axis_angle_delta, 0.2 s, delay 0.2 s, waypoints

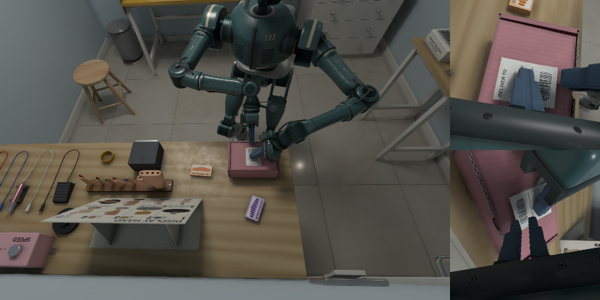R 482 106 111, 61 22 -76, 72 25 65, 12. L 535 129 90, 25 -62 -75, -95 -31 -6, 0. Base. Camera 958 212 892, -45 -22 -87, -35 94 -5

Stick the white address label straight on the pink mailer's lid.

right position: 1.5 -3.7 1.9; rotation: 0.01 -0.01 1.00 6.3; gripper: 2.2
left position: -0.8 -0.3 0.3; rotation: 0.06 -0.07 -1.00 0.7
base: 0.0 0.0 0.0
